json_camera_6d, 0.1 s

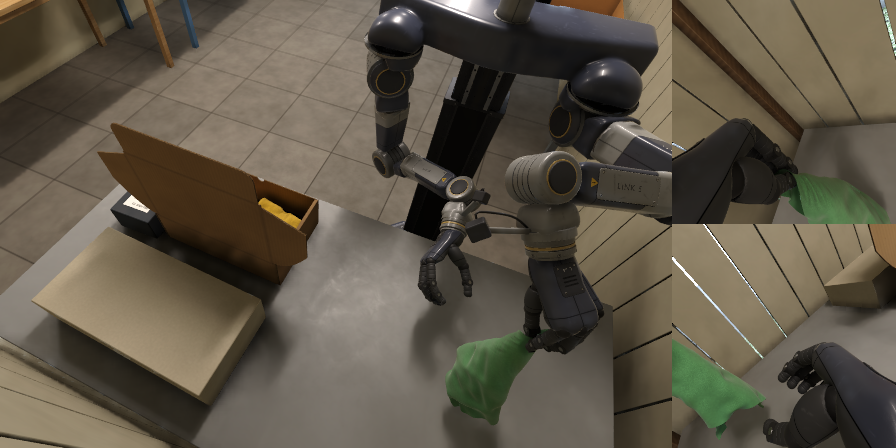R 244 146 771, 26 93 -24, -96 22 -20, 46, tips 15 16 124, 21 77 125, 4 78 125, -12 78 122, -27 80 109. L 288 170 538, 2 74 67, -27 -64 72, 0, tips 15 -42 125, 22 -51 126, 3 -45 124, -12 -47 122, -28 -49 109. Base. Camera 1642, 4 -59 -81
{"right": {"position": [0.244, 0.146, 0.771], "rotation": [0.131, -0.284, -0.950, -0.956, 0.218, -0.197], "gripper": 0.046, "thumb": [0.015, 0.016, 0.124], "index": [0.021, 0.077, 0.125], "middle": [0.004, 0.078, 0.125], "ring": [-0.012, 0.078, 0.122], "little": [-0.027, 0.080, 0.109]}, "left": {"position": [0.288, 0.170, 0.538], "rotation": [-0.962, 0.198, -0.188, -0.272, -0.642, 0.717], "gripper": 0.000, "thumb": [0.015, -0.042, 0.125], "index": [0.022, -0.051, 0.126], "middle": [0.003, -0.045, 0.124], "ring": [-0.012, -0.047, 0.122], "little": [-0.028, -0.049, 0.109]}, "base": [0.000, 0.000, 0.000]}

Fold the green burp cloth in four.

{"right": {"position": [0.248, 0.148, 0.771], "rotation": [0.116, -0.280, -0.953, -0.968, 0.182, -0.172], "gripper": 0.046, "thumb": [0.015, 0.016, 0.124], "index": [0.021, 0.077, 0.125], "middle": [0.004, 0.078, 0.125], "ring": [-0.012, 0.078, 0.122], "little": [-0.027, 0.079, 0.109]}, "left": {"position": [0.285, 0.173, 0.537], "rotation": [-0.948, 0.235, -0.215, -0.317, -0.633, 0.706], "gripper": 0.000, "thumb": [0.020, -0.079, 0.104], "index": [0.018, -0.028, 0.115], "middle": [0.005, -0.037, 0.120], "ring": [-0.012, -0.047, 0.122], "little": [-0.028, -0.050, 0.109]}, "base": [0.000, 0.000, 0.000]}
